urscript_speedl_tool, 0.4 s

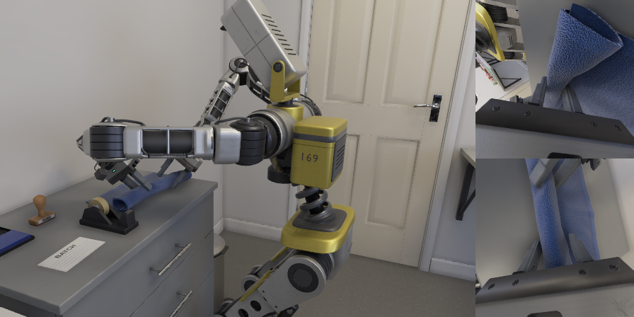R -230 400 1088, -60 78 -17, -77 -51 38, 54. L -284 398 991, 65 74 15, -73 57 37, 29. Base. Camera 437, 1 28 96, 100 -2 0

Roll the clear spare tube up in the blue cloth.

speedl(in_tool([0.003, 0.004, -0.007, -0.45, 0.00, -0.21]), a=5) # right
rq_move(203) # right
speedl(in_tool([-0.002, -0.001, -0.007, 0.45, 0.00, -0.21]), a=5) # left
rq_move(201) # left
set_base([0.000, 0.000, 0.000])
